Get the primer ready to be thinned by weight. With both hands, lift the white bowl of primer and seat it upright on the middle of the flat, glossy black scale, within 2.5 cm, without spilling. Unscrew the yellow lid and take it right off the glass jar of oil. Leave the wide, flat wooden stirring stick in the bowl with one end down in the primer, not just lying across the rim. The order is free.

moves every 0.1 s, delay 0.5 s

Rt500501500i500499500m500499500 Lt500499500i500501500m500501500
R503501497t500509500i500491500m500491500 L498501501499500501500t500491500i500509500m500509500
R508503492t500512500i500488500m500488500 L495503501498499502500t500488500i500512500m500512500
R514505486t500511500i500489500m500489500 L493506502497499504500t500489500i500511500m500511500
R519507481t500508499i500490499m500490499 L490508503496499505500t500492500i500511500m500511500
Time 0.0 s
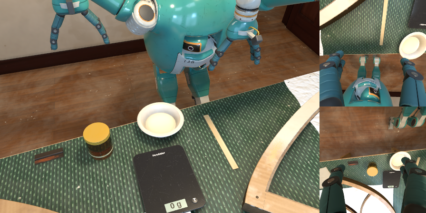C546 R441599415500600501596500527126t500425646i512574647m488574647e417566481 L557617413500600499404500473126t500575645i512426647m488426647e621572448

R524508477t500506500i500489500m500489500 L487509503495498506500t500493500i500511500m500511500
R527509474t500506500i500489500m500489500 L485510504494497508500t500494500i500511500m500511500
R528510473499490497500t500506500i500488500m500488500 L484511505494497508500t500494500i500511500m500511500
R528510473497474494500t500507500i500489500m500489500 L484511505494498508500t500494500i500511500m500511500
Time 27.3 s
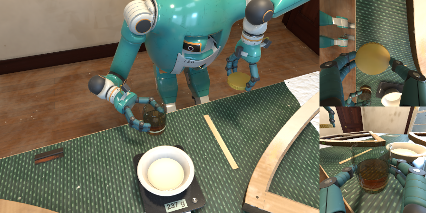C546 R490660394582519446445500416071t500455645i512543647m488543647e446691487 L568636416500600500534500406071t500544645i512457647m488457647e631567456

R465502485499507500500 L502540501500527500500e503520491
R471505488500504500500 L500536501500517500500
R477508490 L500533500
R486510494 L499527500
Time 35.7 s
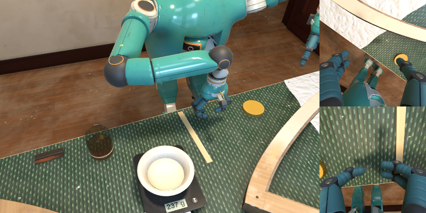C546 R543668407500600500404500473031t500475629i512524631m488524630e468617403 L631630445500600500444500417110t500564645i512437647m488438647e670583507

R485502503501498500500
hold
hold
hold
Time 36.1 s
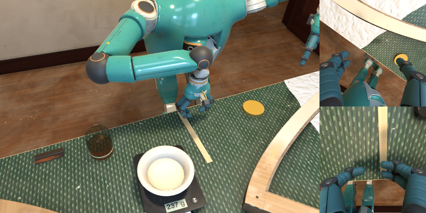C546 R527670410500600500406500466031t500475629i512524631m488524630e452617407 L631630445500600500444500417110t500564645i512437647m488438647e670583507

R500501503500502500500
R499501504500503500500
R499501503
hold
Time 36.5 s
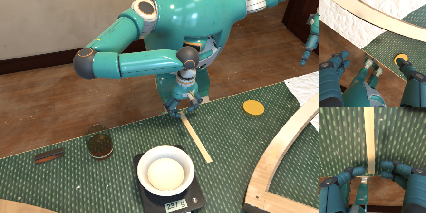C546 R519671411500600500407500463031t500475629i512524631m488524630e444616411 L631630445500600500444500417110t500564645i512437647m488438647e670583507

hold
hold
R501510502
R501519503
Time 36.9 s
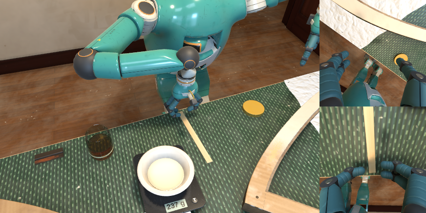C546 R519671412500600500406500465031t500475629i512524631m488524630e444616411 L631630445500600500444500417110t500564645i512437647m488438647e670583507

R501519502
R500515501499500500500
R500510500
R500506500
hold
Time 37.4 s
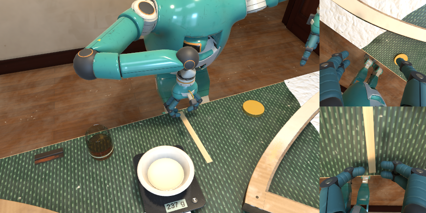C546 R519673413500600500406500465031t500475629i512524631m488524630e444617411 L631630445500600500444500417110t500564645i512437647m488438647e670583507

Rm500500501
hold
Rt500499501
Rt500504501i500496501m500496501
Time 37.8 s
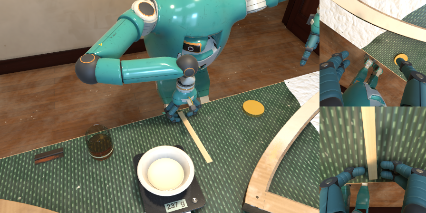C546 R519679414500600500406500465031t500475629i512524631m488524630e445621411 L631630445500600500444500417110t500564645i512437647m488438647e670583507

hold
Rt500504500i500495500m500495500
Rt500503500i500495500m500495500
Ri500495500m500495500
Rt500502500i500495500m500496500
Rt500503500i500495500m500496500
Ri500495500m500496500
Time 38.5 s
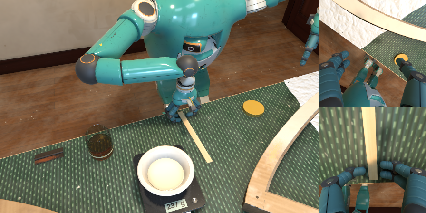C546 R520680414500600499406500465027t500478629i512522631m488522630e445621411 L631630445500600500444500417110t500564645i512437647m488438647e670583507

Rt500501501i500500501m500496501
Ri500499500m500501500
Rt500502499i500498499m500499499
hold
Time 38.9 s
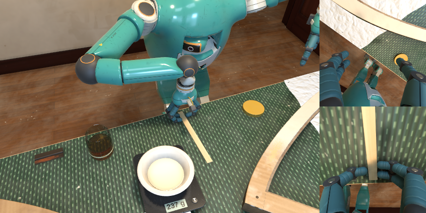C546 R520680413500600499406500465019t500480629i512516630m488516630e445621411 L631630445500600500444500417110t500564645i512437647m488438647e670583507

Rt500503499i500497499m500497500
Rm500497500
R500502500
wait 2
R500499500
R500495500e501493500
R500489500
R500483500t500504499i500496499m500497499
R500468500
R500453500501500500500t500506497i500495498m500496498
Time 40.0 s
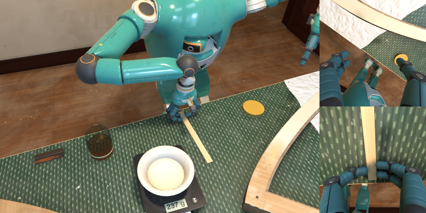C546 R520680413500600499406500466015t500482629i512514630m488514630e445621411 L631630445500600500444500417110t500564645i512437647m488438647e670583507

R500446500503502500500
R498447498505505501500
R491452489508508501500
R483459479511511501500
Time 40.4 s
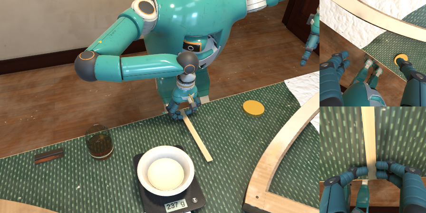C546 R520675413500600499406500466014t500482629i512513631m488513631e445617411 L631630445500600501444500417110t500564645i512437647m488438647e670582507

R474473470513512502500e489483509 Le500500501
R469488463513512503500e489485509
R468498462511511503500e493491506
R471504466509509503500e497494503
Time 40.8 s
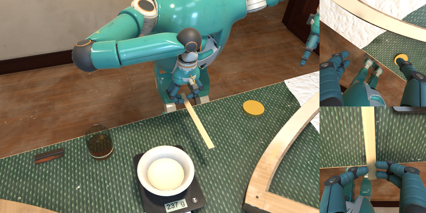C546 R519654413500600503405501469014t500482630i512513631m488513631e445607411 L631630445500600500444500417110t500564645i512437647m488438647e670582507

R480510476505506502500
R490514488
R496511496
hold
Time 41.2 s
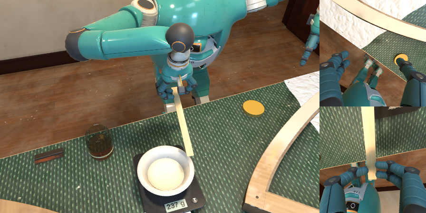C546 R511641403499598519401502484014t500482630i512513631m488513631e441600414 L631630445500600500444500417110t500564645i512437647m488438647e670582507

hold
hold
R500504499
R500509498499500500500
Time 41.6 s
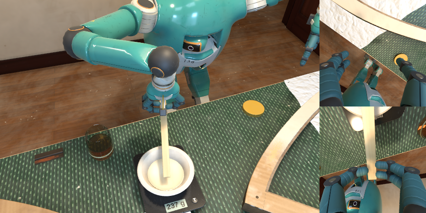C546 R500645390499595531400500496013t500482630i512513631m488513630e440600414 L631630445500600500444500417110t500564645i512437647m488438647e670582507

R500513497498499500500
R500514497498499500500
R500514497498500500500
R500513497
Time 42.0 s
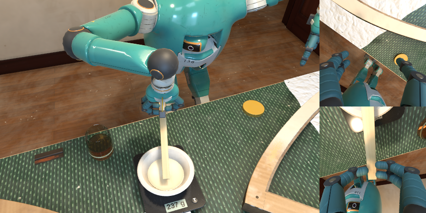C546 R500645390498595530400500496013t500483630i512513631m488513630e440600414 L631630445500600500444500417110t500564645i512437647m488438647e670582507

R500510495499500500500
R500507494
R500504494
R500502495
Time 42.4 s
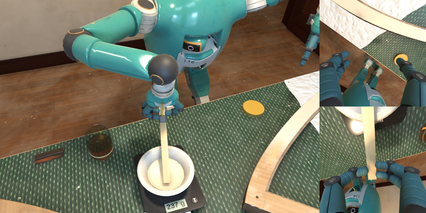C546 R500650388498596528400500495013t500483629i512513631m488513630e440602414 L631630445500600500444500417110t500564645i512437647m488438647e670582507

hold
R500500499
hold
hold
